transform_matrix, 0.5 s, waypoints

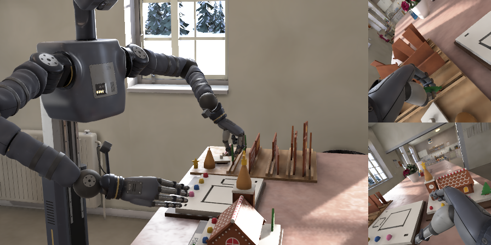R 533 -234 1024, 13 89 -44, 98 -4 20, 96, tips 15 -12 123, 21 106 124, 4 106 125, -13 107 122, -28 104 102. L 449 354 966, 0 0 -100, -97 -23 0, 4, tips 15 -35 124, 24 -55 126, 7 -53 126, -10 -41 66, -21 -39 59. Base. Camera 1211 -1238 1480, -51 83 -22, 85 52 -2
right matrix: -0.158 0.979 0.129 0.533 0.461 -0.042 0.887 -0.234 0.873 0.199 -0.444 1.024; gripper: 0.096; thumb: 0.015 -0.012 0.123; index: 0.021 0.106 0.124; middle: 0.004 0.106 0.125; ring: -0.013 0.107 0.122; little: -0.028 0.104 0.102
left matrix: 0.233 -0.972 -0.004 0.449 -0.973 -0.233 -0.002 0.354 0.001 0.004 -1.000 0.966; gripper: 0.004; thumb: 0.015 -0.035 0.124; index: 0.024 -0.055 0.126; middle: 0.007 -0.053 0.126; ring: -0.010 -0.041 0.066; little: -0.021 -0.039 0.059
base: 0.000 0.000 0.000

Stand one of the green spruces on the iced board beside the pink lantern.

right matrix: -0.158 0.979 0.129 0.533 0.460 -0.042 0.887 -0.235 0.873 0.200 -0.444 1.024
left matrix: 0.232 -0.966 -0.118 0.459 -0.966 -0.215 -0.145 0.300 0.115 0.147 -0.982 1.009; gripper: 0.000; thumb: 0.017 -0.054 0.118; index: 0.021 -0.046 0.122; middle: 0.005 -0.043 0.121; ring: -0.010 -0.041 0.061; little: -0.020 -0.040 0.055
